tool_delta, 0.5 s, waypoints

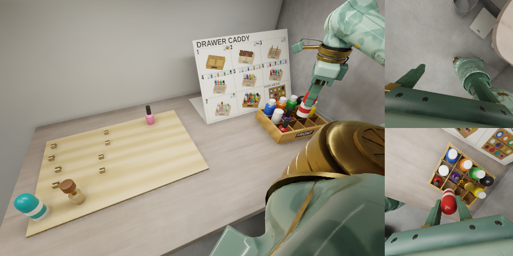R 356 300 465, 1 100 0, 49 -1 87, 34. L -398 289 -173, -1 100 0, 75 1 66, 110. Base. Head -52 42. Camera 1286, 0 67 74, 100 0 0

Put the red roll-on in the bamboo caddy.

R502500534500500500466 L500500500 B500500500
